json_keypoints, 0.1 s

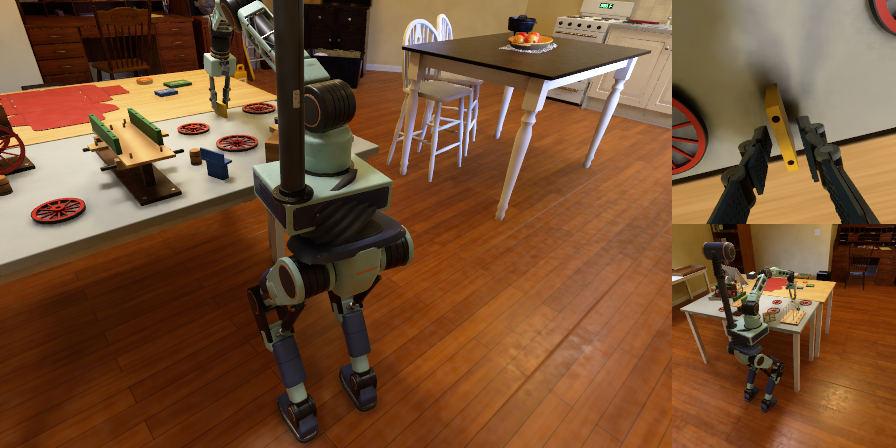R 749 65 868, 26 5 -97, -20 98 0, 31. Base. Camera -790 444 1320, 73 -43 -54, -49 -87 3
{"arm": {"points": [718.1, 58.6, 983.6, 753.9, 39.3, 867.8, 743.8, 89.7, 867.7]}, "base": [0.0, 0.0, 0.000]}

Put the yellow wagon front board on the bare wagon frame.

{"arm": {"points": [717.2, 58.2, 983.6, 750.0, 54.0, 867.8, 746.0, 74.1, 867.7]}}
